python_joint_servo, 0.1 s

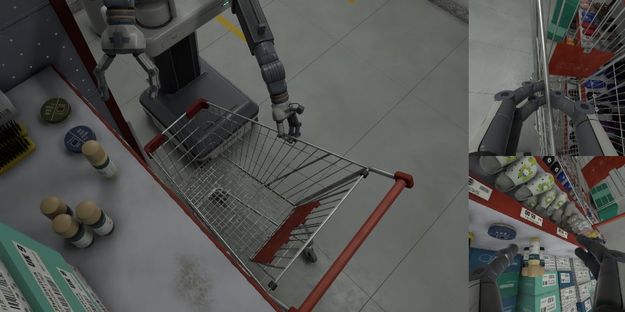R joints 35 130 128 -5 -86 -85, 518 -528 1287, 52 -47 -71, 67 74 0, 90, tips 0 -54 146, 12 53 147, -12 53 147. L joints -26 84 171 -9 -45 127, 728 -129 855, 61 -17 -77, 3 -97 24, 0, tips 0 3 143, 12 -8 144, -12 -1 144. Torso joints 597. Camera 1051 -699 1974, -33 31 -89, 69 73 0
right.servo_j([0.619, 2.273, 0.128, -0.084, -1.496, -1.485])
right.gripper.move(0.090)
right.move_thumb(0.000, -0.054, 0.146)
right.move_index(0.012, 0.053, 0.147)
right.move_middle(-0.012, 0.053, 0.147)
left.servo_j([-0.454, 1.465, 0.171, -0.166, -0.792, 2.213])
left.gripper.move(0.000)
left.move_thumb(0.000, 0.003, 0.143)
left.move_index(0.012, -0.008, 0.144)
left.move_middle(-0.012, -0.001, 0.144)
torso.move(0.597)

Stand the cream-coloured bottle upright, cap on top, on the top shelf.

right.servo_j([0.620, 2.272, 0.128, -0.084, -1.495, -1.485])
left.servo_j([-0.449, 1.468, 0.187, -0.150, -0.788, 2.205])
left.move_thumb(0.000, -0.020, 0.129)
left.move_index(0.012, 0.010, 0.136)
left.move_middle(-0.012, 0.014, 0.135)
